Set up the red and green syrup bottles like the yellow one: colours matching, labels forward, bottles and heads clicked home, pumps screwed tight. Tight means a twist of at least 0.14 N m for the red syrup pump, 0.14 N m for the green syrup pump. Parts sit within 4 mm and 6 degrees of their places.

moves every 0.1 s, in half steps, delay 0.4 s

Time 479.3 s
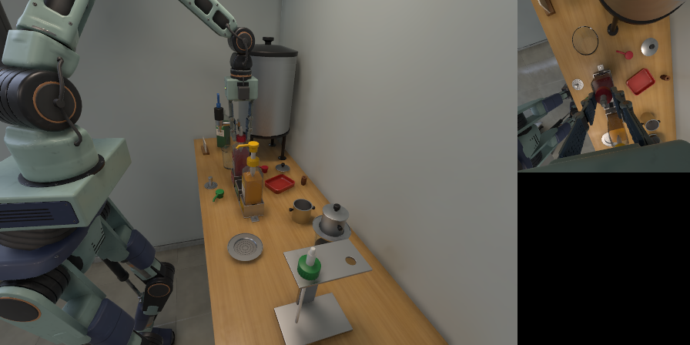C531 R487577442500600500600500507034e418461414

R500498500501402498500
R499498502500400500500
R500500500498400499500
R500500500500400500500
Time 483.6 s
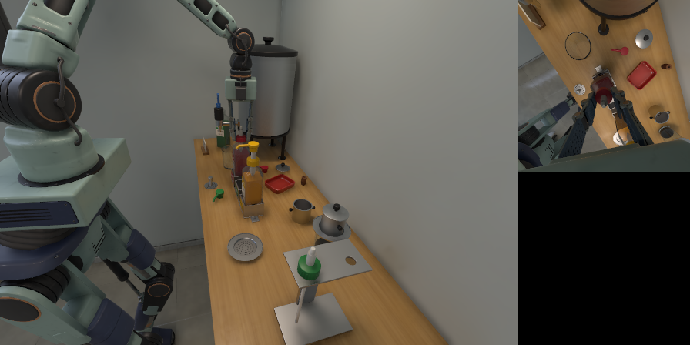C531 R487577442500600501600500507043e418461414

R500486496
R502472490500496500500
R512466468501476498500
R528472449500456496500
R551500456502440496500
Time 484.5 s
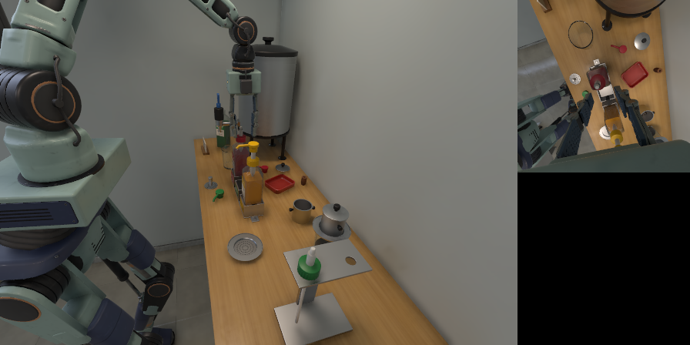C531 R493571434502600502593497535049e421457406

R554566549504434495500
R518566561504452495500
R487564571503466497500
R476558575501478498500
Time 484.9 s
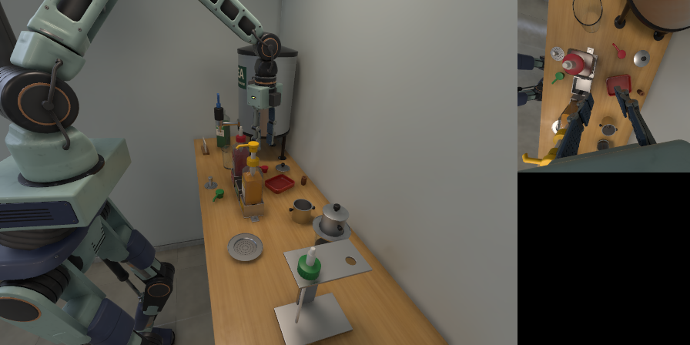C531 R511583437501600505560495580049e439467409

R482554571497486501500e500550548
R496546560493494501500e501556549
R504538553491498500500e507558541
R507526538493498501500e507546528
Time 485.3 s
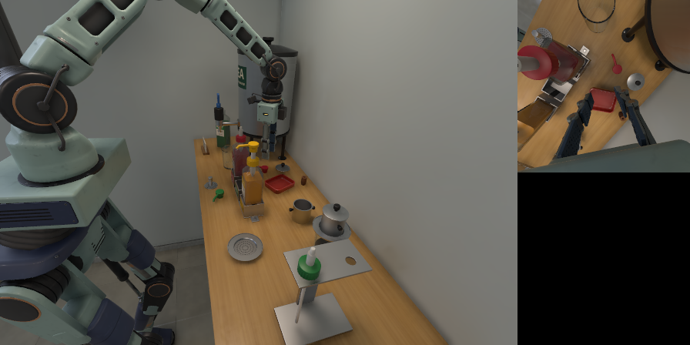C531 R511597451501600507535494593049e445476415

R504516524e505532518
R504506511500500500500e501514507
Re499502502
hold
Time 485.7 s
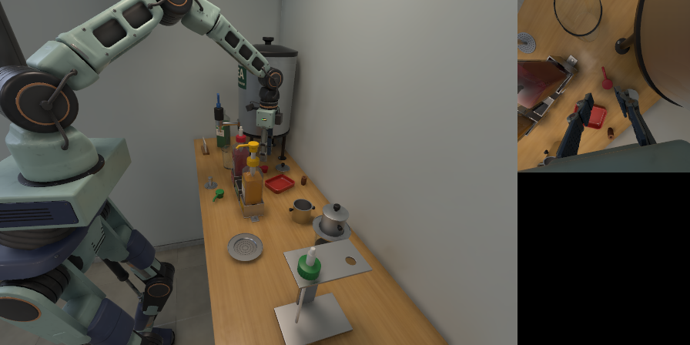C531 R511605462499600500532500595049e447489424

hold
hold
hold
R499514502
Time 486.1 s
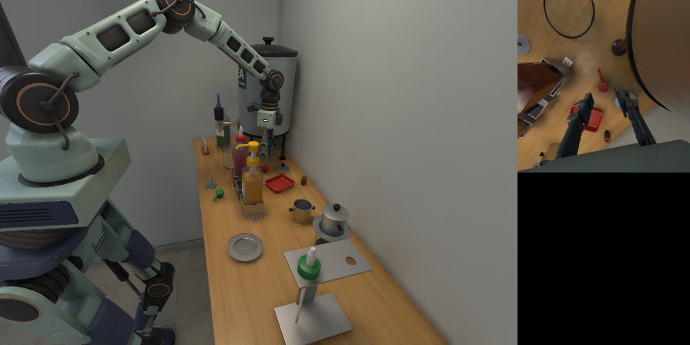C531 R511606464499600500532500595049e447490425

R497530503498500499495
R496546500
R497552501500500500496
R498544499
R499530502
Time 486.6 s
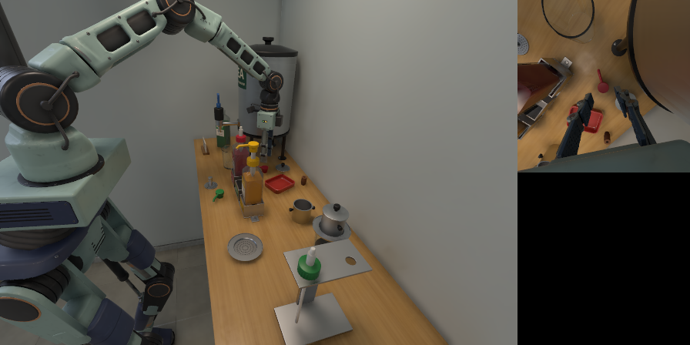C531 R511609464499600500532500595048e447492426

R499514502
hold
hold
R501500498500500500472
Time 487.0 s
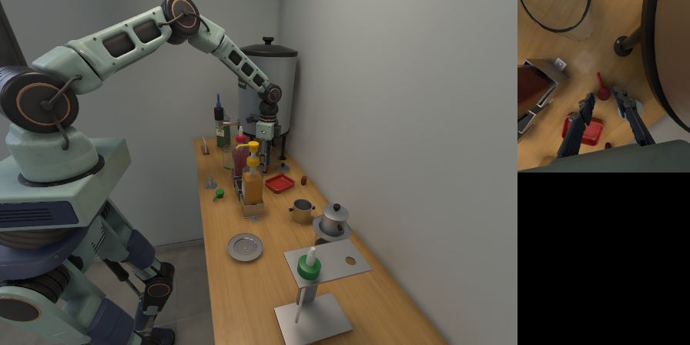C531 R510618464499600500532501595044e449498428

hold
R500500500
hold
hold
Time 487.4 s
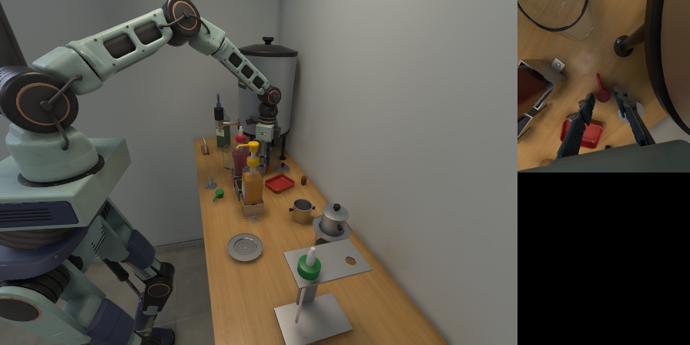C531 R510619464499600500532500595041e449498428

hold
hold
hold
R500484500
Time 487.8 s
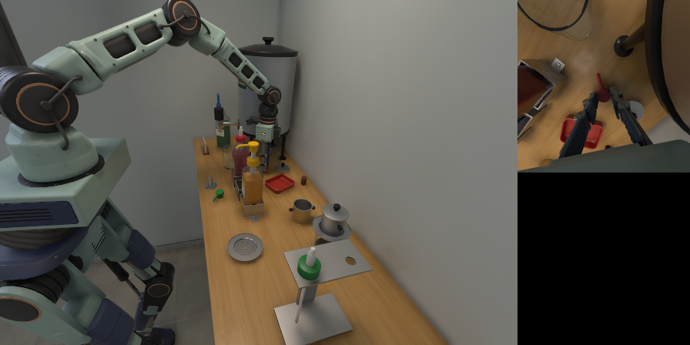C531 R510619464499600500532500595028e449498428

R500468500
R499450497
R497442492
R493440477504500500500
R489444462509500500500
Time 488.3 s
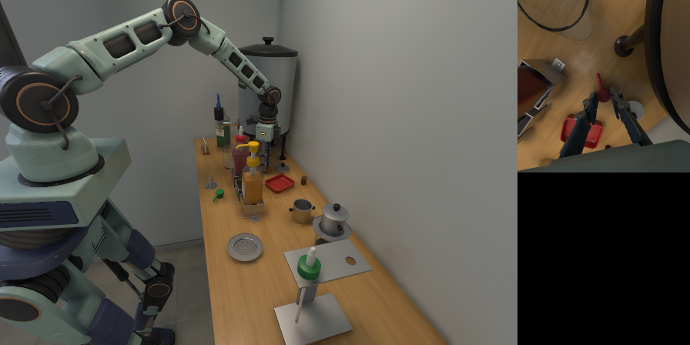C531 R510617464500600500532500595028e448496427

R485438456512498499500
R484428464507496499500
R485412480502494501500
R489402495499492502500
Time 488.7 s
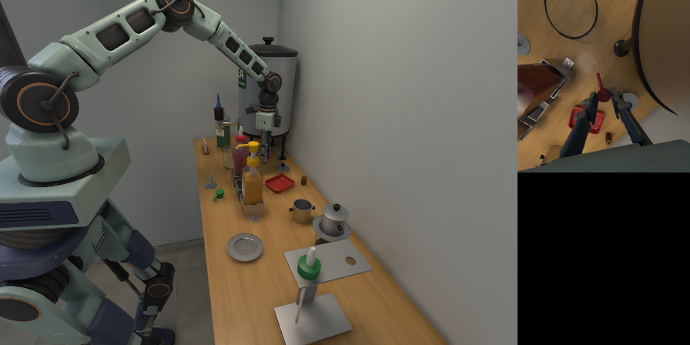C531 R510606462500600501532499595028e446488424

R488396501497488501500
R486398498497486501500
R479402488497480501500
R469404477496470500500
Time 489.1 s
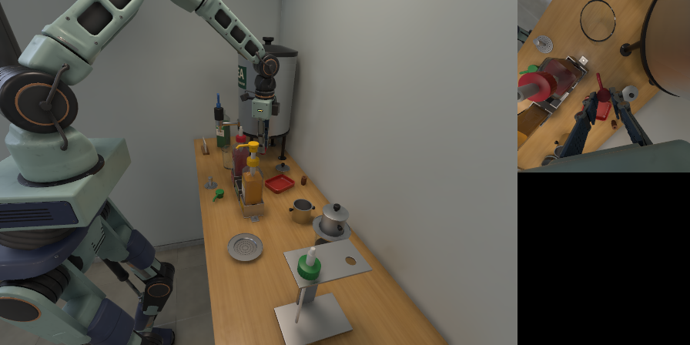C531 R506587454501600508528492596028e439470413

R455422459493456501500
R445444448491448500500
R441472455493452501500
R445496470494462499500
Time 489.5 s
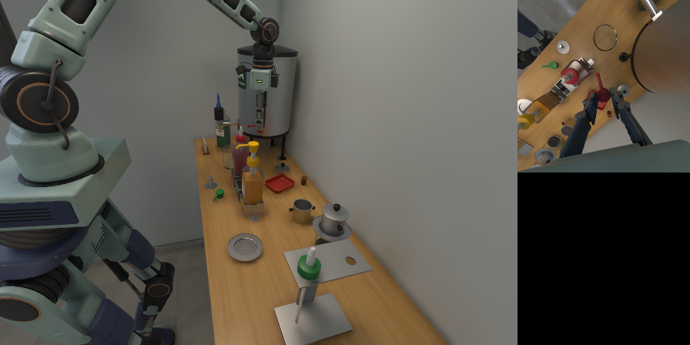C531 R502565453500600506515494599028e432460405

R466514487496478500500
R486520498497490501500
R497514501
R500506500
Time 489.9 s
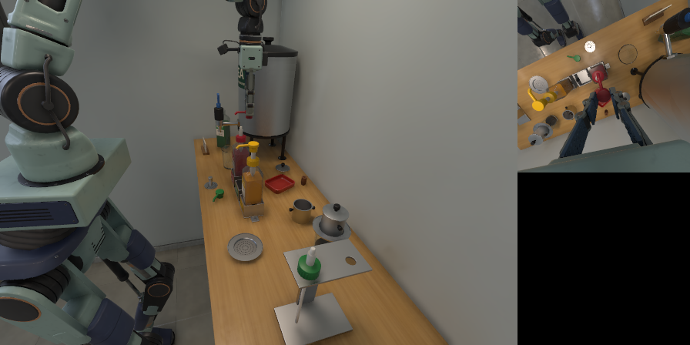C531 R492554444500600502483498599028e425452396

hold
R500500500
hold
hold
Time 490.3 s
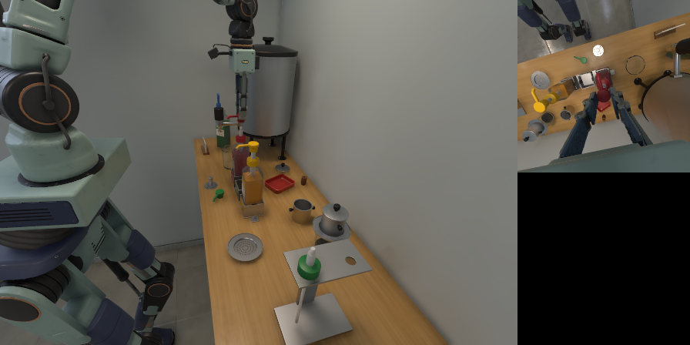C531 R488557442499600500473500596028e423451395

hold
R499508502
R499518502e498504510
R499520502
R498518499
R499518497
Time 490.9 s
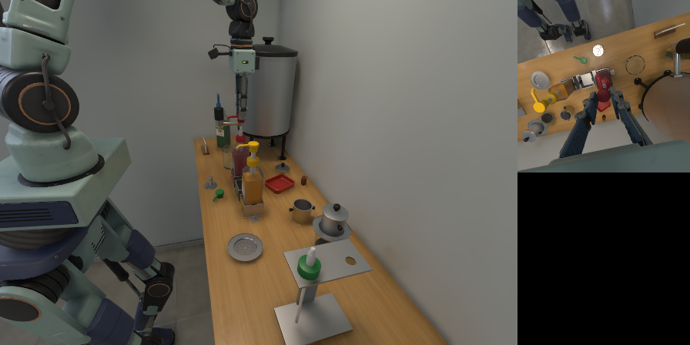C531 R488558442499600500473500596028e423451395

R500518500
R500518500
R500526500
R500530500
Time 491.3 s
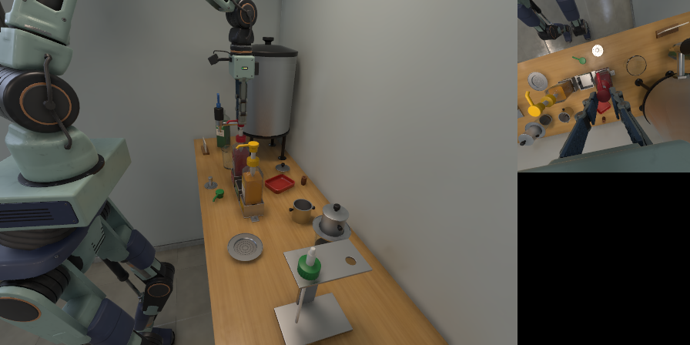C531 R487562442499600500473500596028e423452397

R500536500
R500530500
hold
hold
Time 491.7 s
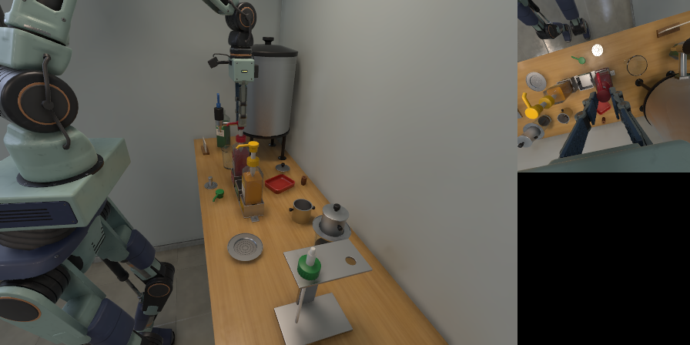C531 R487563442500600500473500596028e424453397

R500514500
R500502500499500502516
R500500500
hold
hold
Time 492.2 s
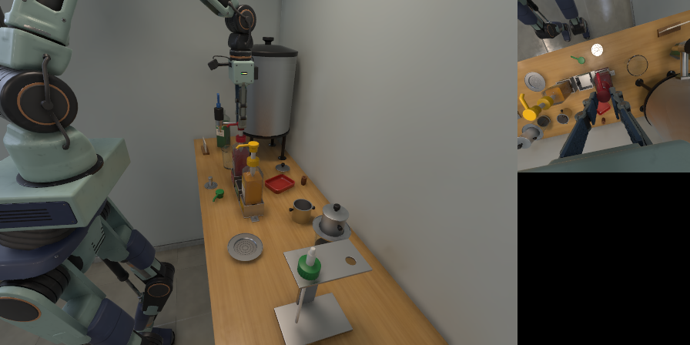C531 R487565442500600501473499596028e424453398

hold
hold
R500484500
R500464500
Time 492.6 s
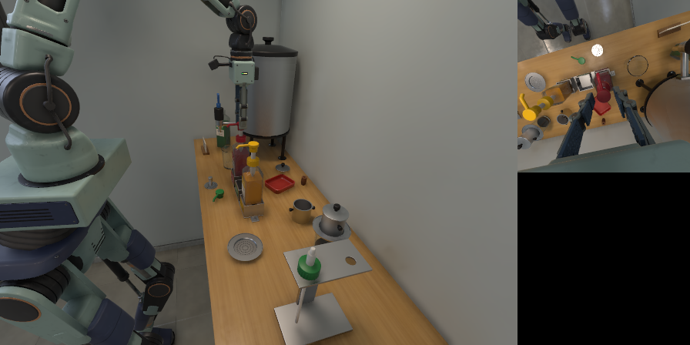C531 R487565442499600500473500596044e424453397

R496434500501494498500
R492416507501486498500
R479424536499480497500
R469446572499476497500
R462464592501474498500
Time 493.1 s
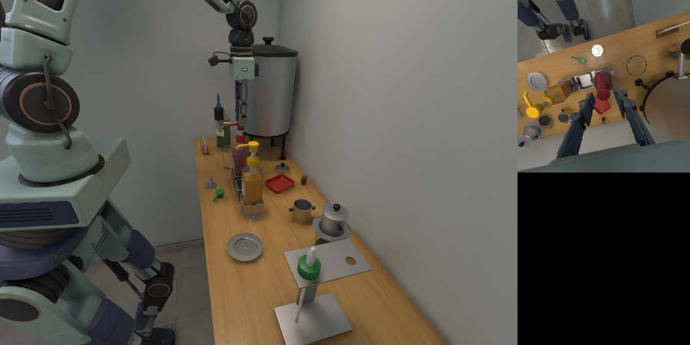C531 R487559442500600500473500596044e422451394

R461472594501476498500
R461474594502478496500
R458476600502478496500e492520545
R458480600503478497500e494524550
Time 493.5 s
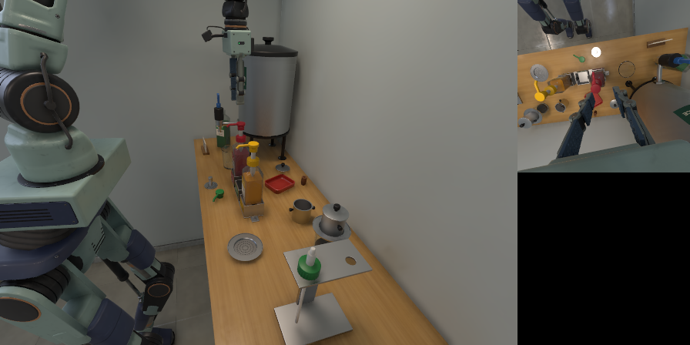C531 R483545450502600501460500592044e419449393

R461484599503478499500
R464488598503478497500
R465496600503476497503
R464508602503474497500
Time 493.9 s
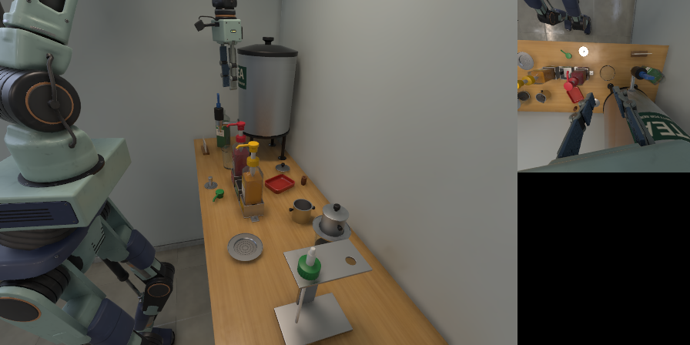C531 R473538474504600502443501582044e418454404

R468522598503472497500
R474542589505470498500
R484564577505470498500
R493584563505470498500
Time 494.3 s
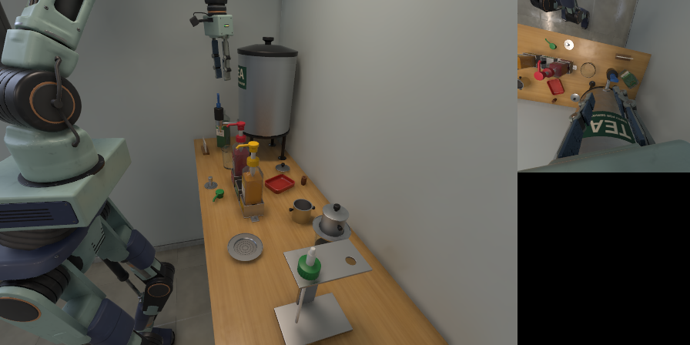C531 R465536493505600504431500572044e418461414

R500592548505472498500
R505584533505478498500
R504572524503484497500
R504550515
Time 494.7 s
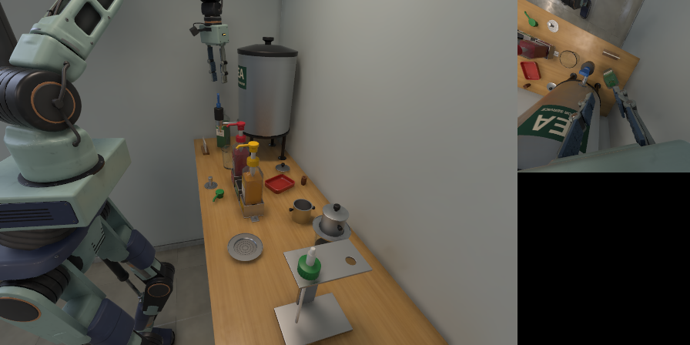C531 R459547514505600508415500553047e421476429

R501532507503496499500
R502514501
hold
R500500500
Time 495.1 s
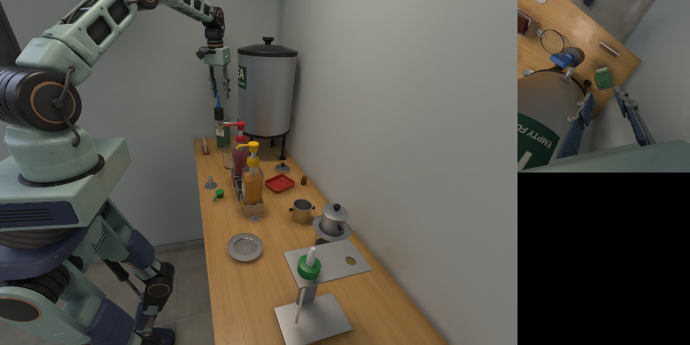C531 R459565521505599510408500540047e423483433

hold
hold
R500514500500502500500
R500530500500502500495
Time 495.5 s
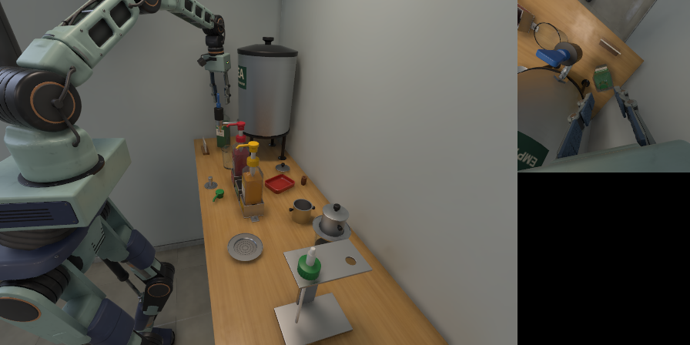C531 R460567521505599511408500539047e424483433

R499546502
R499552502499502502494
R501544503
R503528503500500500500
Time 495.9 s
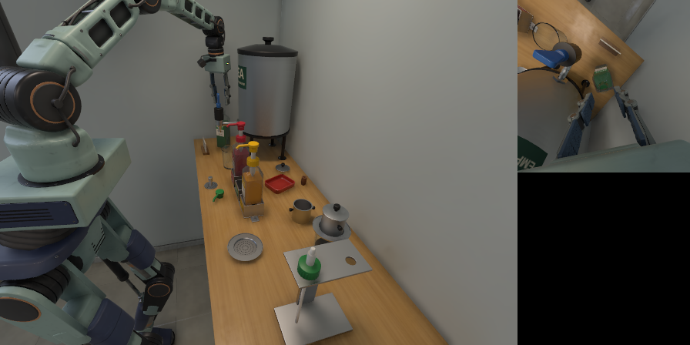C531 R460571521505599511408500540047e424484433

R500512500
R498504499
hold
R502498501500500500472
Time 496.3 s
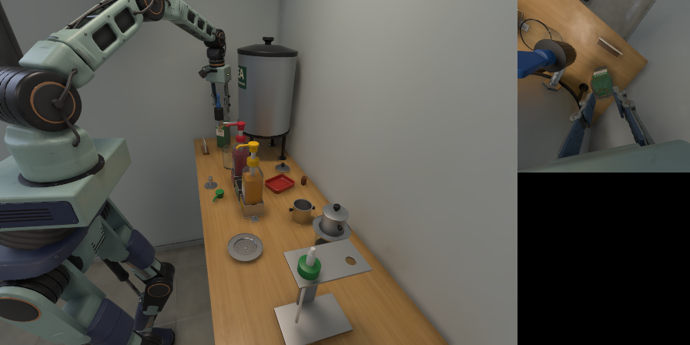C531 R460580522504599511408500540041e425487435

hold
R500500500
hold
hold
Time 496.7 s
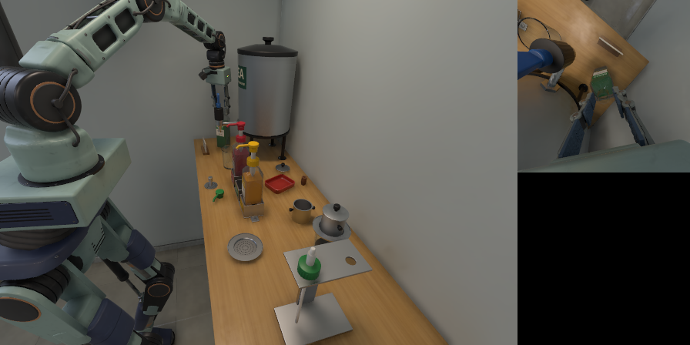C531 R460580522505599511408500540039e424487435

hold
hold
hold
hold
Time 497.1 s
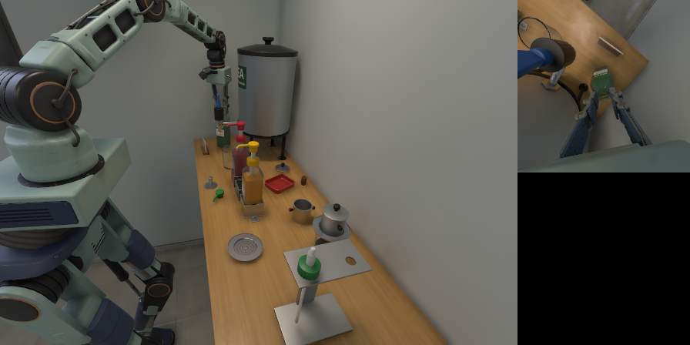C531 R460580522505599511408500540026e425487435

Re516498494
R498502499e532500488
Re540502485
Re540506485
Re540508485
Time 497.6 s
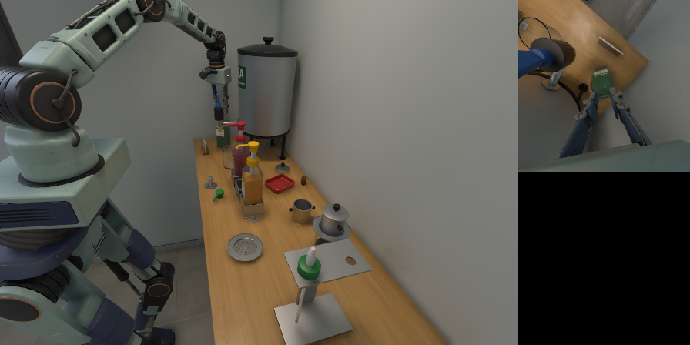C531 R460580522505599511408500540026e425487435

Re539512487
R500504500e539514487
Re541518488
Re539520487
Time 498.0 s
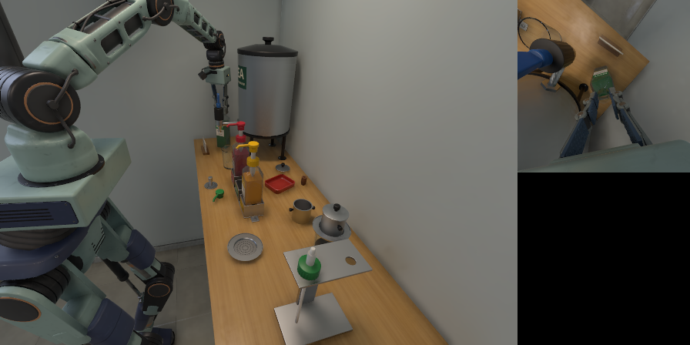C531 R460580522505599511408500540026e433488432

Re538522489
R498504499e538524489
Re537528491
Re535532490
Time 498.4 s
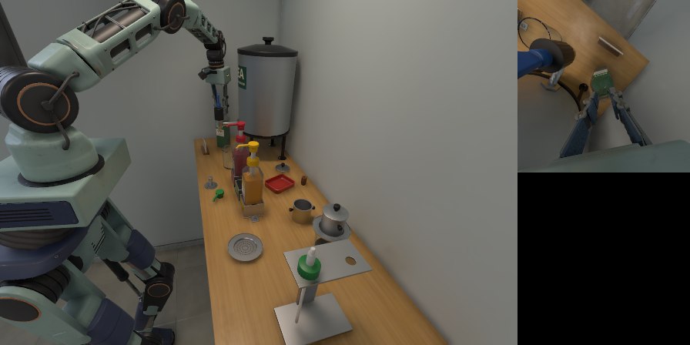C531 R460580522505599511409500540026e441491429

Re535536492
R499502502e529534494
R499488502e518520495
R497470501
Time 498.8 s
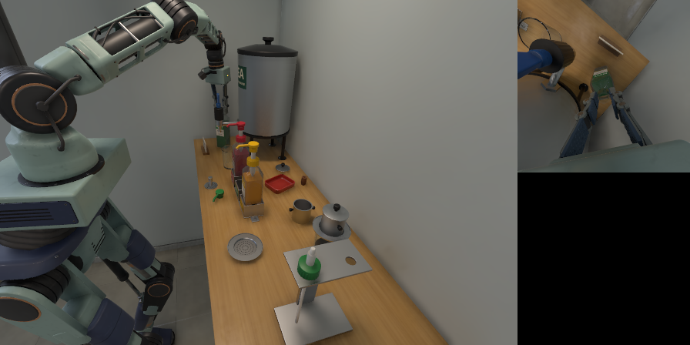C531 R460580522506599511409501541026e449497427

R488436497500502500500
R474408495501506498500
R453404492503512499500
R441410488502518501500
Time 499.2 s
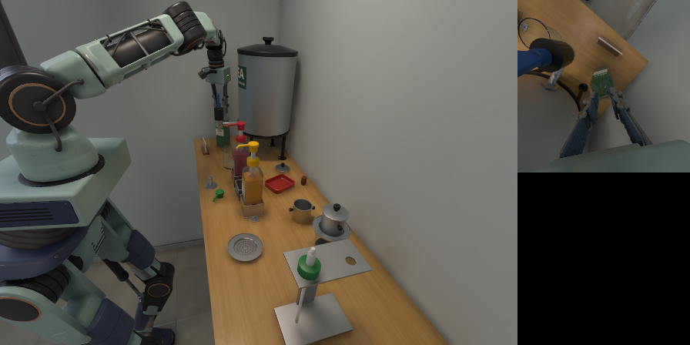C531 R460578522504599510409500541026e452501426

R433418482500520500500e475452488
R435422474500520500500
R445428452500522500500
R463438428500526500500
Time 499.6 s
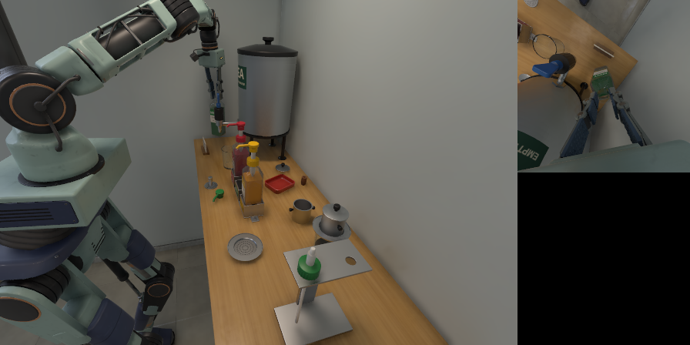C531 R451559520506599511412500548026e447490424

R480452409500526500500
R493466400499524502500e512436413
R503478393499522502500e510440408
R509484394497520501500e500444405
